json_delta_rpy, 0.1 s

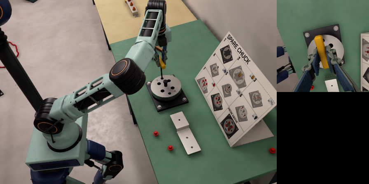R 478 311 178, 0 1 -100, 97 26 0, 17. Base. Camera 416 -611 1015, -5 66 -75, 99 -6 -12

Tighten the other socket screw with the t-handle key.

{"arm": {"position": {"x": -0.4, "y": 0.1, "z": 0.0}, "rotation": {"roll": 0.0, "pitch": 0.3, "yaw": -11.4}, "grip": 0.00}}
